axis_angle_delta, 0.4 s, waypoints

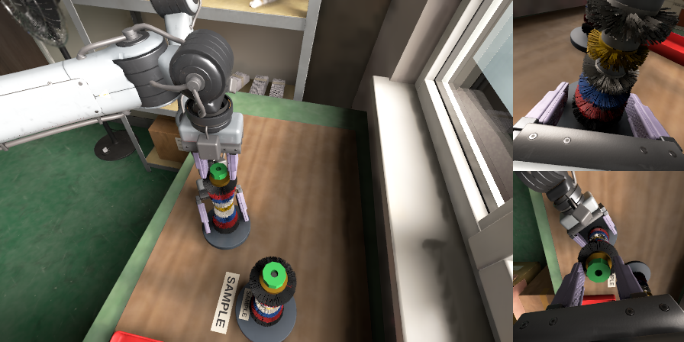R 338 -1 243, 0 0 -100, 95 33 0, 45. L 341 -5 41, 60 -66 -46, -74 -67 0, 88. Base. Camera 516 -263 615, -23 60 -77, 92 38 2

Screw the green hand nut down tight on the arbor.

right position: -0.1 0.0 0.0; rotation: 0.00 0.00 1.00 51.1
left position: -0.5 0.4 -1.1; rotation: 0.74 0.67 0.02 2.1; gripper: 8.7
base: 0.0 0.0 0.0
